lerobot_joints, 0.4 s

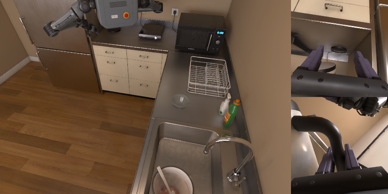R joints 55 47 -79 111 -8 25 84, 441 40 1268, 3 100 -1, -91 3 41, 27. L joints -9 65 -24 136 -28 -35 65, 388 194 1101, 58 -41 -70, 58 82 0, 76. Torso joints 627. Base. Camera -1551 268 1917, 68 -23 -69, -32 -95 1
{"right_j1.pos": 55.1, "right_j2.pos": 47.2, "right_j3.pos": -78.8, "right_j4.pos": 110.8, "right_j5.pos": -8.1, "right_j6.pos": 25.0, "right_j7.pos": 83.9, "right_grip.pos": 29, "left_j1.pos": -8.8, "left_j2.pos": 65.1, "left_j3.pos": -23.6, "left_j4.pos": 135.8, "left_j5.pos": -28.3, "left_j6.pos": -34.9, "left_j7.pos": 65.1, "left_grip.pos": 80, "t1.pos": 627.3, "forward.pos": 0.0, "left.pos": 0.0, "turn_left.pos": 0.0}

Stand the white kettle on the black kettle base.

{"right_j1.pos": 55.2, "right_j2.pos": 47.3, "right_j3.pos": -78.9, "right_j4.pos": 111.3, "right_j5.pos": -8.0, "right_j6.pos": 24.5, "right_j7.pos": 83.0, "right_grip.pos": 0, "left_j1.pos": -8.9, "left_j2.pos": 65.1, "left_j3.pos": -23.6, "left_j4.pos": 135.8, "left_j5.pos": -28.2, "left_j6.pos": -35.0, "left_j7.pos": 65.0, "left_grip.pos": 80, "t1.pos": 627.6, "forward.pos": 39.3, "left.pos": -19.1, "turn_left.pos": 5.8}
